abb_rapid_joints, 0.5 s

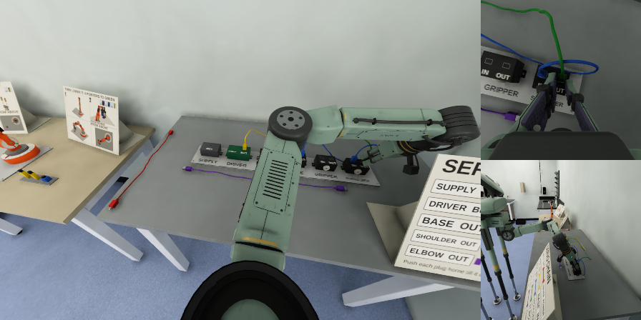R joints 4 104 89 85 -75 -94 -99, 728 -408 83, 48 4 -88, 19 -98 6, 15. Torso joints 619. Base. Camera 237 11 502, 71 9 -70, 12 -99 0
MoveAbsJ [4.0,104.0,89.0,84.8,-75.2,-94.0,-99.5], vmax, fine, tool0;
g_MoveTo 15.1;
Set_torso [619.2];
Set_base [0.0,0.0,0.0];

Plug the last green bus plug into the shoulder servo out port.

MoveAbsJ [2.3,103.4,88.4,86.7,-75.0,-92.1,-96.2], vmax, fine, tool0;
g_MoveTo 6.0;
Set_base [0.0,0.1,0.0];
